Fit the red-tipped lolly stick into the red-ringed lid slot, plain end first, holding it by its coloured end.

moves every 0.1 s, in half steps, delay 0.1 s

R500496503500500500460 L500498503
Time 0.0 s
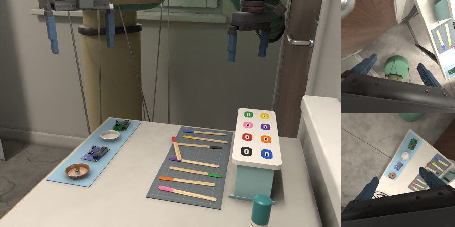C523 R457536424500600500585500552110e334492450 L560553482500600500415500448110e605546590

R513506503497502500460
R532520506493506499460
R556536509488512495500
R573548508484516494500
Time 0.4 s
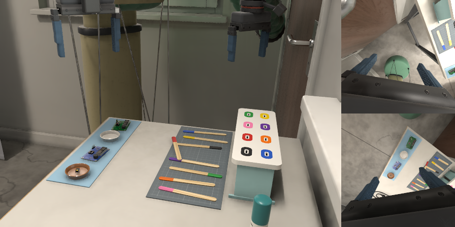C523 R461539424500600497587501549110e336494449 L560553482500600500415500448110e605546590

R584558510481518494500
R589560511480518493500
R587558512480518493460
R587560512480520493460
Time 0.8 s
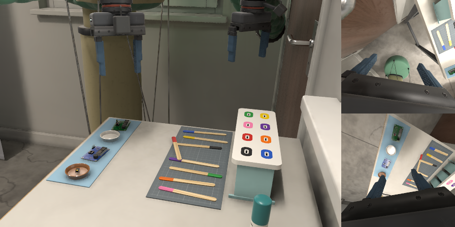C523 R478551425504599485593502538059e349506447 L560554482500600500415500448110e605546590

R586562511480520493471
R582562510480518493500
R579568510480518493500e582570513
R572572509480518493500
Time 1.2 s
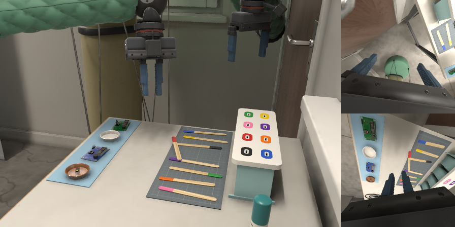C523 R495565427505595471597502524020e365519447 L560554482500600500415500448110e605546590

R557574507481518494500
R543572505484514494500
R523558501488510495500
R510548504
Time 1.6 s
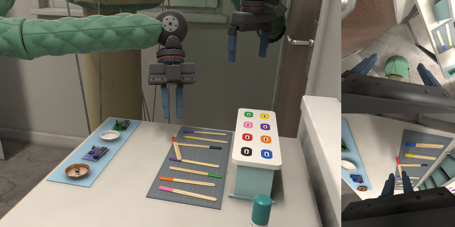C523 R506580428505591459599501513020e377531450 L560554482500600500415500448110e605546589

R502530501
R499520502
R499510502
R500502503
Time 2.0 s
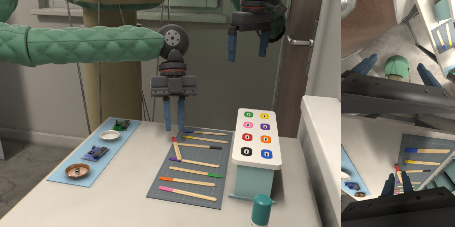C523 R507586428505590458599500511020e378534452 L560553482500600500415500448110e605546590

hold
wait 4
R497494503
hold
hold
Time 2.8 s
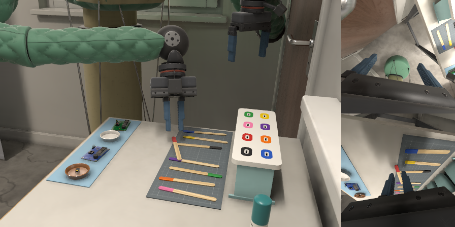C523 R507586428505591458599500512020e378534452 L560554482500600500415500448110e605546589

hold
R500508503e508510507
R500520500e508514509
R499524502
R500518500500500500500
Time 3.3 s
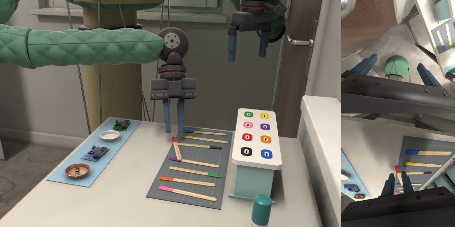C523 R507589428505591458599500512020e378535454 L560553482500600500415500448110e605546589

R500512503
R499506502
R499502502
hold
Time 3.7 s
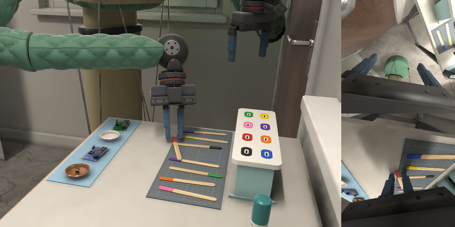C523 R507592428505591458599500512020e378536454 L560554482500600500415500448110e605546589

hold
R500498503500500500486
hold
hold
hold
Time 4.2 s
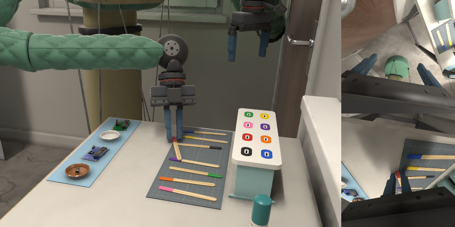C523 R507592428505591458599500512009e378536454 L560554482500600500415500448110e605546589

hold
R499498502500500500497
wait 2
R500484500501502498500
R502470501504504495500
R503460503510512488500
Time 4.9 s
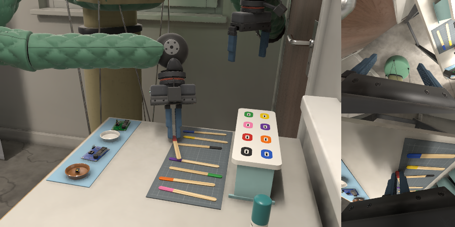C523 R507591428505591459599499511009e378536454 L560554482500600500415500448110e605546589

R506458502517520480500
R510458498520526477500
R511460496520526477500
R514462493520524477500
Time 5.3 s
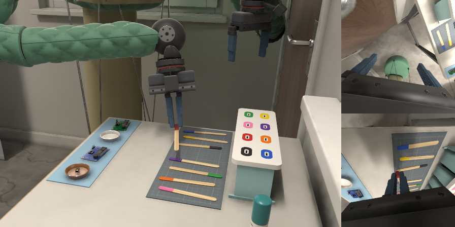C523 R508583427512594468599486495009e376535455 L560553482500600500415500448110e605546590

R516460490521524476500e505516512
R519462487521526476500
R519464487520526477500
R522462484520526477500
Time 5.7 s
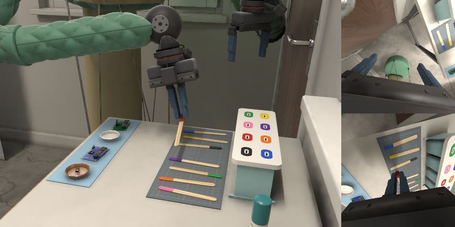C523 R512575425523595479593472475009e375538457 L560554482500600500415500448110e605546589

R523464483521524476500
R521466481521526476500
R523468483518526476500
R524466481518526476500
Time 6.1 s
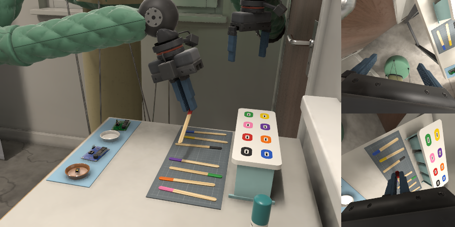C523 R516569421536592488580463453009e376540459 L560554482500600500415500448110e605546589

R526468480520524477500
R524468478521524476500
R526470480520524477500e525526519
R527468478518526476500
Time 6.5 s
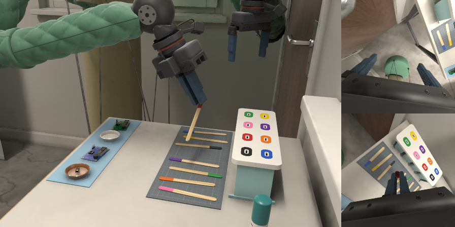C523 R521563416549587494564459435009e378544461 L560554482500600500415500448110e605546589

R525468477518526476500
R524468478520526477500
R525468477521526476500
R525466477519524475500
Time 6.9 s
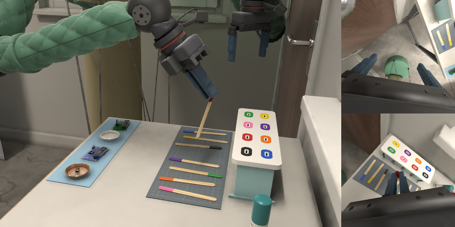C523 R527556411562578495543461419009e382549465 L560554482500600500415500448110e605546590

R524468476518524476500
R524468476520526477500
R525468477520526477500e544528522
R524468476520526477500
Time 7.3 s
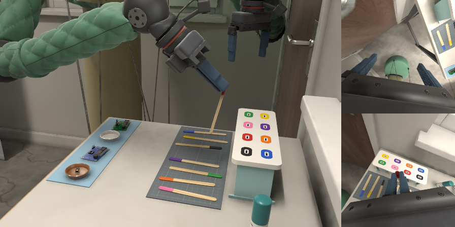C523 R532550406573568494521468408009e387553469 L560554482500600500415500448110e605546590

R525468474518526476500
R525470471518526476500
R525472471520526477500
R525478471520524477500
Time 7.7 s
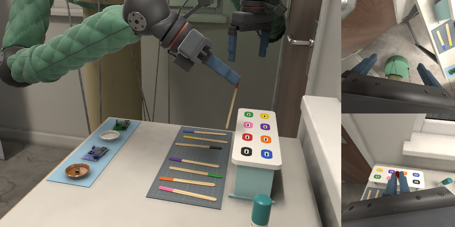C523 R537545400582556488500480402009e395558474 L560554482500600500415500448110e605546590

R525484471518524476500
R520496477516522479500
R513506485514518483500e542524531
R505514491509512489500
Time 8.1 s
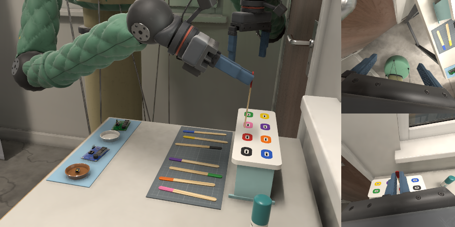C523 R542543394587545481482494402009e403563480 L560554482500600500415500448110e605546590

R503514500505508494500
R500510500 L499496502
R499506502
R499502502498500499500
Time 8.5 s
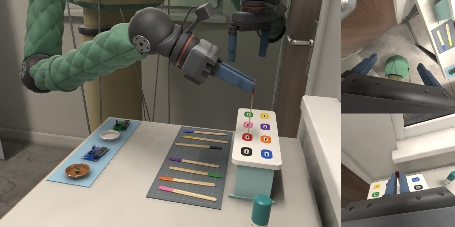C523 R543546393588542479477499403009e406566485 L560553482500600500415500448110e605546589

hold
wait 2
R499498502
R497500503
R497502503
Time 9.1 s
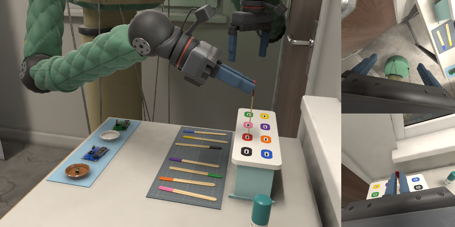C523 R543546393588542478477499403009e406567485 L560553482500600500415500448110e605546589

R497504503
R499504502
R499504502
R499504502
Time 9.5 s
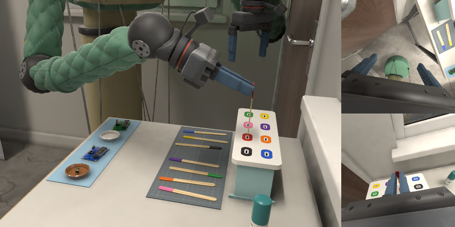C523 R543548394588542478477499403009e405567485 L560553482500600500415500448110e605546589

R499504502
R499504502
R499500502
hold
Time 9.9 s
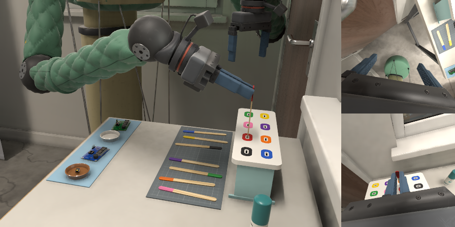C523 R543549393588542478477499403009e405567486 L560553482500600500415500448110e605546589

hold
hold
R499506502
R499516502
R499530502
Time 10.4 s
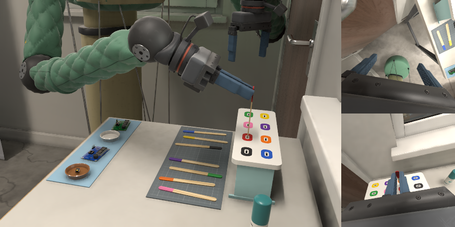C523 R543550393588542478477499403009e405567486 L560553482500600500415500448110e605546589

R499540502
R499548502
R499550502e509506514
R499544502
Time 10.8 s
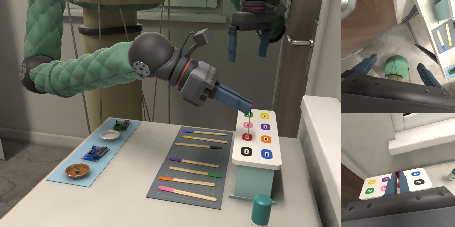C523 R543558393588542479477499403009e404568488 L560553482500600500415500448110e605546589

R497536503
R496524502
R497518500
R500510500
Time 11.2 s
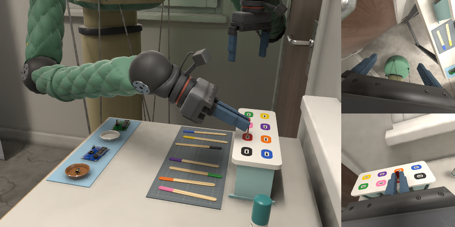C523 R542566393588542479477499403009e404570491 L560553482500600500415500448110e605546590

R499506502
hold
hold
hold
